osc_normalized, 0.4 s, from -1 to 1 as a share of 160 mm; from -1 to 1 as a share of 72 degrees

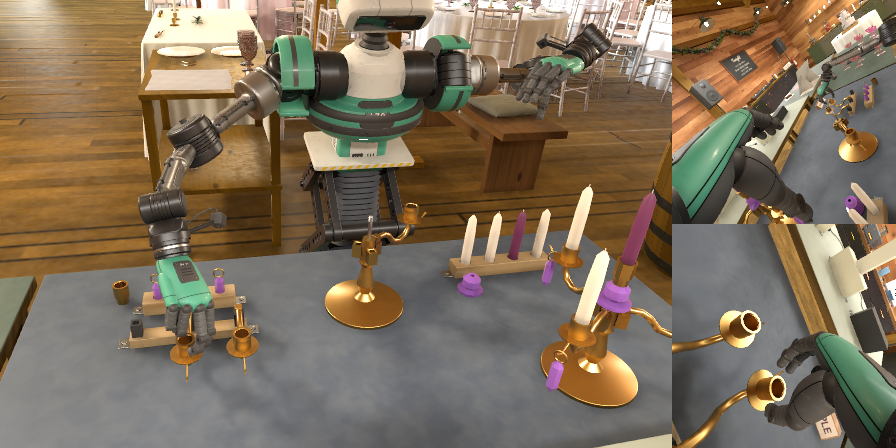R 654 -473 100, 10 -23 -97, 86 50 -3, 48, tips 15 15 125, 24 78 126, 7 78 126, -10 40 66, -22 39 60. L 382 263 392, 25 -44 -87, -43 75 -50, 96, tips 15 12 123, 21 -106 124, 4 -106 125, -13 -107 122, -28 -104 102. Base. Camera 1386 -409 716, -85 21 -49, 22 97 4

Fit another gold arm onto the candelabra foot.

[-0.005, 0.002, -0.061, 0.000, 0.000, 0.000, 0.32, 0.001, 0.043, 0.000, 0.000, -0.044, 0.000, 0.000, -0.055, 0.000, 0.000, 0.000, 0.000, 0.000, 0.000, 0.000, 0.000, 0.000, 0.000, 0.000, 0.000, 0.000, -1.00, 0.000, 0.000, 0.000, 0.000, 0.000, 0.000, 0.000, 0.000, 0.000, 0.000, 0.000, 0.000, 0.000, 0.000, 0.000, 0.000, 0.000, 0.000]
